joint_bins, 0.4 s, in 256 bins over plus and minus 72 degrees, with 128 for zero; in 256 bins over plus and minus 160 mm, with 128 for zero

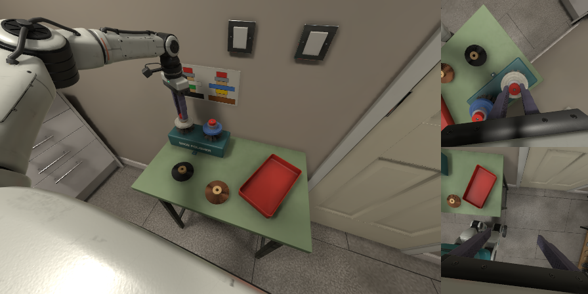R joints 143 67 -105 115 -56 112 -128, 320 -312 373, 0 0 -100, 0 -100 0, 128. L joints 107 40 -122 55 113 -80 162, 587 393 162, 0 0 -100, 47 88 0, 30. Torso joints 338. Base. Head 22 48. Camera 143 30 546, 62 25 -74, 38 -93 0

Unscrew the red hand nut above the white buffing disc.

128 128 128 128 128 128 128 255 128 128 128 128 128 128 128 90 128 128 128 128 128 128
